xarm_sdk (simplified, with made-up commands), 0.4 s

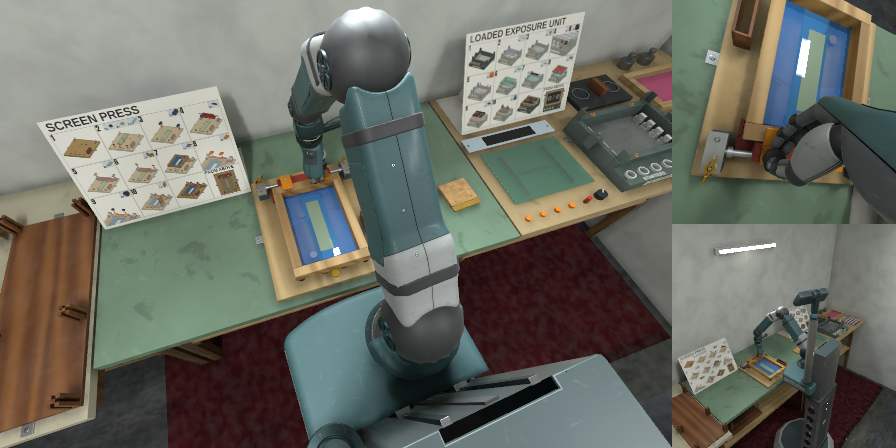R 570 -20 72, 50 -33 -80, -67 44 -60, 13, tips 15 34 123, 24 61 125, 6 63 125. Base. Camera 2 149 766, 47 -18 -87, -35 -94 0
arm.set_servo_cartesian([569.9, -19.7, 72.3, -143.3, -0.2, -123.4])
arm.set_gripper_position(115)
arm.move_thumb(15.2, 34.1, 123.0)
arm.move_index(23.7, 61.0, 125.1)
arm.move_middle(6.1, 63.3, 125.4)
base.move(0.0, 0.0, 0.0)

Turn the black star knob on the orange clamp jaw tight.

arm.set_servo_cartesian([576.3, -17.3, 72.3, -143.1, -0.2, -174.0])
arm.set_gripper_position(0)
arm.move_thumb(16.0, 39.0, 122.0)
arm.move_index(23.2, 56.7, 123.9)
arm.move_middle(6.3, 56.8, 123.2)
base.move(0.1, 0.0, 0.0)
